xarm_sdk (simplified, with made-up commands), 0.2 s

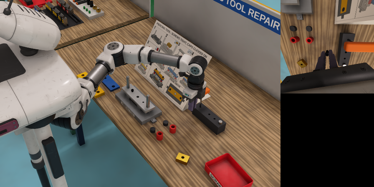R 763 -122 124, -1 0 -100, 97 24 -1, 12. Base. Camera -26 -871 1140, 42 62 -66, 82 -57 -1
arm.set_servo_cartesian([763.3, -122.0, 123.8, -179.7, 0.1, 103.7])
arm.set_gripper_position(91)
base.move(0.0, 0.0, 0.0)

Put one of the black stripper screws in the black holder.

arm.set_servo_cartesian([804.3, -155.1, 107.9, -180.2, 0.2, 96.7])
arm.set_gripper_position(0)
